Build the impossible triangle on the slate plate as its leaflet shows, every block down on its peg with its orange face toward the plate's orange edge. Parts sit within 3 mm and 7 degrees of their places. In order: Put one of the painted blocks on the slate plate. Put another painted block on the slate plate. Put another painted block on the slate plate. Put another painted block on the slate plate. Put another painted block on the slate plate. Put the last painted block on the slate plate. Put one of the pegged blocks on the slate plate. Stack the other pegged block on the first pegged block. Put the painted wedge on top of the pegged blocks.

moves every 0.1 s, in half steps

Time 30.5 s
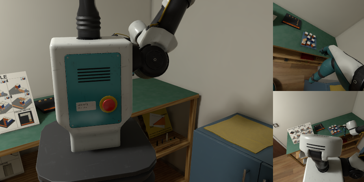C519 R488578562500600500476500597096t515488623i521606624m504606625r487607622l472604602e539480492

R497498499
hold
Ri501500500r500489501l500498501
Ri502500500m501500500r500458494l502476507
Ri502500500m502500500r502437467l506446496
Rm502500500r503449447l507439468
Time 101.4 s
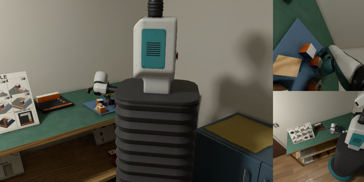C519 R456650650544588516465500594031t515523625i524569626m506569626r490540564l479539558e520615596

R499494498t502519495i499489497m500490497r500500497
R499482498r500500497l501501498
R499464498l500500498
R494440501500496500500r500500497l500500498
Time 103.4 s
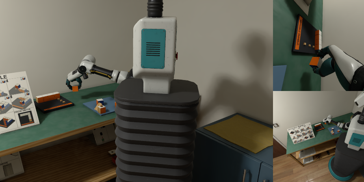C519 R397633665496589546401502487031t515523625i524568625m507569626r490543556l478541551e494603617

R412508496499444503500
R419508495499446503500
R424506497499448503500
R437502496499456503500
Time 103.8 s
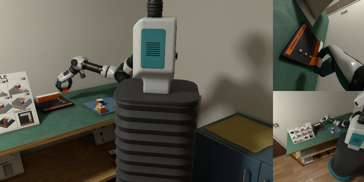C519 R382635664481589542410501456031t515523625i524568625m507569626r490543556l478541551e478595618

R451500494499466503500
R470498492501478502500
R484494494501486502500
R496494495
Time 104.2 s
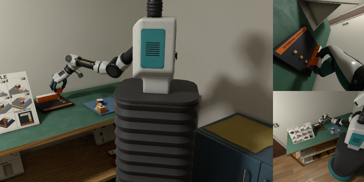C519 R372636663471589536422500438031t515523625i524568625m507569626r490543556l478541551e469588619

R499494498
R501498497500498500500
hold
hold
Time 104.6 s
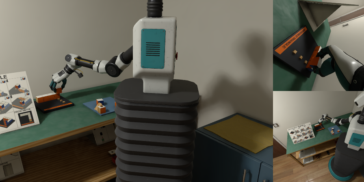C519 R372636663471589536423500436031t515523625i524568625m507569626r490543556l478541551e468587619

hold
R503494497
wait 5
R504494498
hold
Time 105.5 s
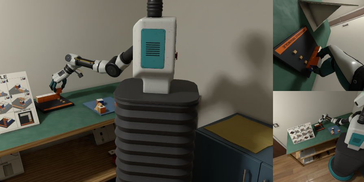C519 R372635664471589536423500436031t515523625i524568625m507569626r490543556l478541551e469587619

hold
hold
R505502491501500502500t503519495
R508512488503500503500
R507522490
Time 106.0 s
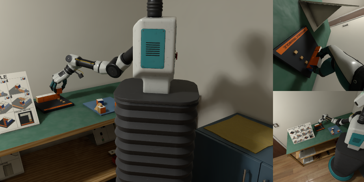C519 R372637663470588536423500436031t516523625i524568625m507568625r490543556l478541551e470588618

R503526497
R500526500
R499524498
R499516498
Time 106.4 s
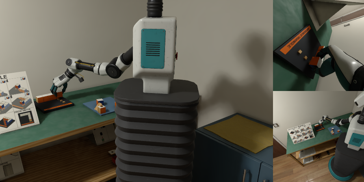C519 R372642663470588537423500436031t517523625i524568625m507568625r490543556l478541551e469588618

R501510497
R503508497
R503506497
R501506497
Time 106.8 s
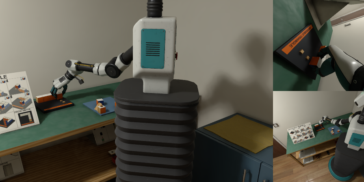C519 R372645663470588537423500436031t517523625i524568625m507568625r490543556l478541551e468588617

R501506497t500519495i498490498
R503508497
R504512498
hold
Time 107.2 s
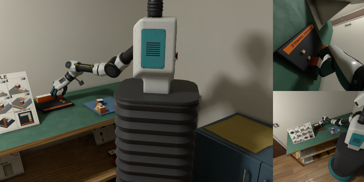C519 R372647663470588537423500436031t515523624i523568626m506568625r490543556l478541551e467587617

hold
hold
Rt502515497i500492498m500493497
Rt501505499i500497499m500497499
Rt500499500i500501500m500501500
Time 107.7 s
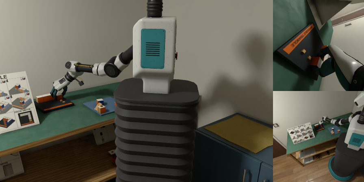C519 R372647663469588537423500436032t515522624i523569626m507569625r490543556l478541551e467587617

Rt500497500i499503500m500503500
Rt500495500i499505500m500505500
R503496497t500492500i500509500m500509500r500498504l500500503
Rt500496500i501507500m500506500l500499503
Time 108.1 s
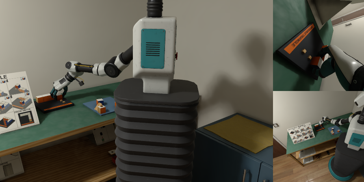C519 R372648663470588537423500436046t515516624i523576626m507576626r490542558l478541552e467587617

Rt500499500i501503500r500498507l501498506
R501492497l500499504
R501480497l500500503
R503464497500502500500r500500502l500500502
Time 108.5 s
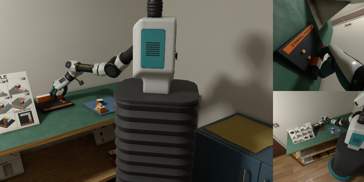C519 R372646663470588537423500436047t515516624i524578626m507578626r490541563l478540557e467587617

R506444495500506500500r500500502
R513436490497512499500r500500502
R524446485495524498500r500500502l501500501
R534466478494536496500
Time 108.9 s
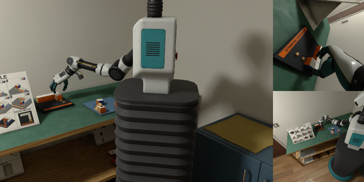C519 R374637662473589538418500443047t515516624i524578626m507578626r490541565l478540558e473592617

R546480475492546497500
R552486474493550499500
R560490477493554499500
R564494478493556499500
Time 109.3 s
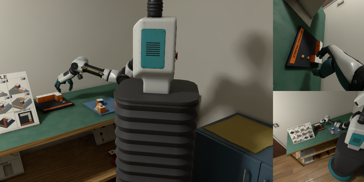C519 R386634657489591540403499476047t515516624i524578626m507578626r490541566l479540559e484601613

R568496480493556499500
R572498479493556499500
R572498481493556499500
R573500482493558499500
